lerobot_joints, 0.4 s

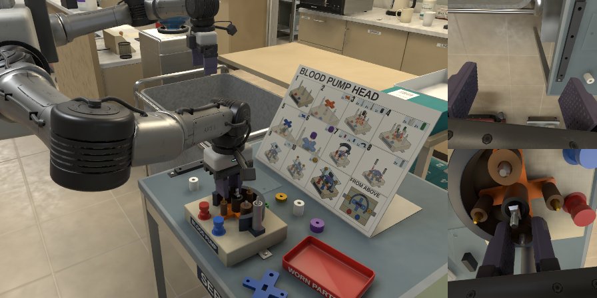R joints 102 76 -115 115 86 -76 -60, 424 -415 89, 0 0 -100, -99 -17 0, 23. L joints 97 14 -84 89 96 -98 75, 520 -8 250, 0 0 -100, 0 -100 0, 94. Torso joints 322. Base. Camera 155 -1045 563, 33 81 -48, 92 -38 -1
{"right_j1.pos": 101.7, "right_j2.pos": 75.8, "right_j3.pos": -115.3, "right_j4.pos": 115.3, "right_j5.pos": 86.4, "right_j6.pos": -76.1, "right_j7.pos": -60.3, "right_grip.pos": 24, "left_j1.pos": 96.6, "left_j2.pos": 14.2, "left_j3.pos": -84.0, "left_j4.pos": 88.7, "left_j5.pos": 96.4, "left_j6.pos": -97.7, "left_j7.pos": 75.3, "left_grip.pos": 100, "t1.pos": 322.5, "forward.pos": 0.0, "left.pos": 0.0, "turn_left.pos": 0.0}

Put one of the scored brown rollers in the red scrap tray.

{"right_j1.pos": 105.1, "right_j2.pos": 76.8, "right_j3.pos": -112.0, "right_j4.pos": 116.2, "right_j5.pos": 89.7, "right_j6.pos": -81.8, "right_j7.pos": -60.9, "right_grip.pos": 0, "left_j1.pos": 96.6, "left_j2.pos": 14.2, "left_j3.pos": -84.0, "left_j4.pos": 88.7, "left_j5.pos": 96.4, "left_j6.pos": -97.7, "left_j7.pos": 75.3, "left_grip.pos": 100, "t1.pos": 322.5, "forward.pos": 0.0, "left.pos": 0.1, "turn_left.pos": 0.0}
